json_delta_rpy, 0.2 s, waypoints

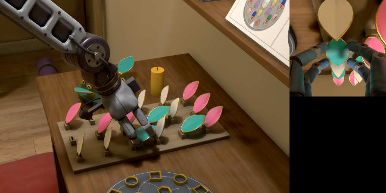R 393 -578 57, 1 -46 -89, 100 0 0, 36, tips 18 -26 146, 18 26 146, -18 26 146, -18 -25 147. Base. Camera -421 -296 678, 80 -29 -52, -34 -94 0

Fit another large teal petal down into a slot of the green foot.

{"arm": {"position": {"x": -0.2, "y": 0.3, "z": 0.1}, "grip": 0.18, "thumb": {"thumb_x": 0.0, "thumb_y": 8.0, "thumb_z": 0.0}, "index": {"index_x": 0.0, "index_y": -8.0, "index_z": 0.0}, "middle": {"middle_x": 0.0, "middle_y": -8.0, "middle_z": 0.0}, "ring": {"ring_x": 0.0, "ring_y": 5.6, "ring_z": -0.9}}}
